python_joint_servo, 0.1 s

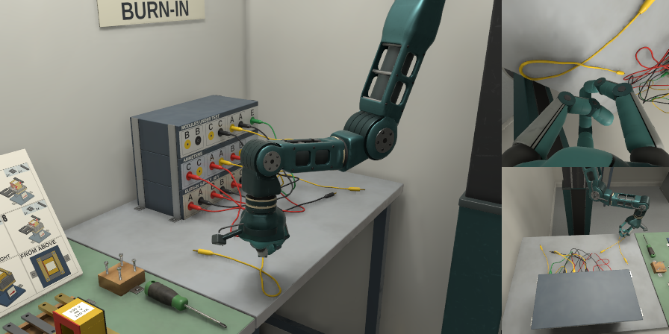R joints -65 14 83 6 -92 129, 270 289 911, 24 -48 -84, 38 -75 54, 11, tips 0 30 106, 5 3 147, -5 3 147. Torso joints 836. Base. Camera -256 1079 1441, 55 -77 -34, -82 -58 -1
arm.servo_j([-1.138, 0.247, 1.440, 0.099, -1.604, 2.251])
arm.gripper.move(0.011)
arm.move_thumb(0.000, 0.030, 0.106)
arm.move_index(0.005, 0.003, 0.147)
arm.move_middle(-0.005, 0.003, 0.147)
torso.move(0.836)
base.move(0.000, 0.000, 0.000)

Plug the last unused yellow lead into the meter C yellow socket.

arm.servo_j([-1.044, 0.192, 1.521, 0.080, -1.664, 2.125])
arm.gripper.move(0.019)
arm.move_index(-0.011, -0.006, 0.135)
arm.move_middle(0.011, -0.006, 0.135)
